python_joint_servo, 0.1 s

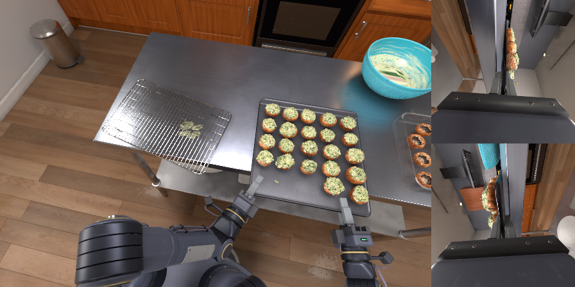R joints -38 -46 -81 128 -113 -30 -50, 371 -433 17, 98 19 -3, -3 0 -100, 7. L joints -74 44 -9 121 48 -66 65, 389 -183 18, 91 -41 -3, 3 -1 100, 7. Torso joints 361. Camera 150 -94 676, 45 9 -89, 21 -98 0
right.servo_j([-0.668, -0.795, -1.405, 2.225, -1.979, -0.529, -0.877])
right.gripper.move(0.007)
left.servo_j([-1.300, 0.774, -0.162, 2.120, 0.836, -1.146, 1.142])
left.gripper.move(0.007)
torso.move(0.361)

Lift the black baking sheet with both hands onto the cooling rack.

right.servo_j([-0.631, -0.796, -1.333, 2.222, -1.947, -0.540, -0.869])
right.gripper.move(0.000)
left.servo_j([-1.313, 0.737, -0.173, 2.109, 0.829, -1.159, 1.102])
left.gripper.move(0.000)
